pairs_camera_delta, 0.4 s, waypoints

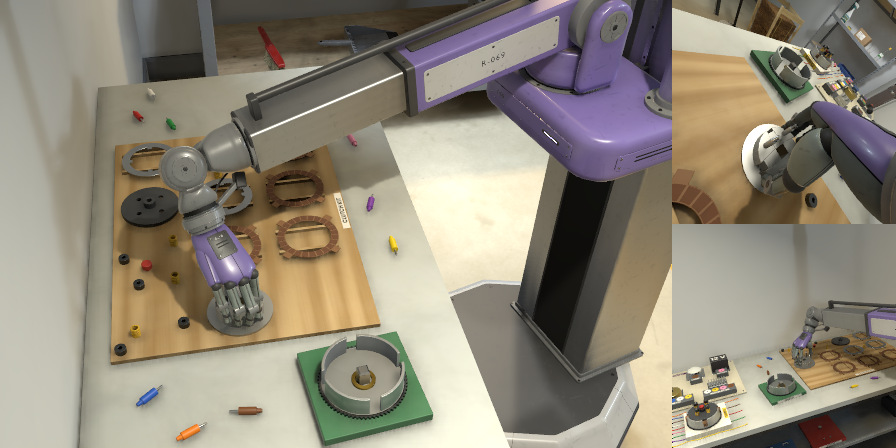R -151 120 1292, 0 75 67, 60 53 -59, 70, tips 15 4 123, 21 89 123, 4 89 123, -12 84 120, -28 84 106. Base. Camera 1847, 0 -74 -67

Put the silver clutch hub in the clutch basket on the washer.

position x=+0 y=-1 z=-1 rotation rx=+0.3 ry=+0.7 rz=+0.0 grip=-15 thumb thumb_x=+3 thumb_y=+39 thumb_z=-8 index index_x=-1 index_y=-25 index_z=-1 middle middle_x=+0 middle_y=-12 middle_z=-1 ring ring_x=+0 ring_y=-5 ring_z=+0 little little_x=+0 little_y=+0 little_z=+0 | base forward=-1 left=+1 turn_left=+0.0
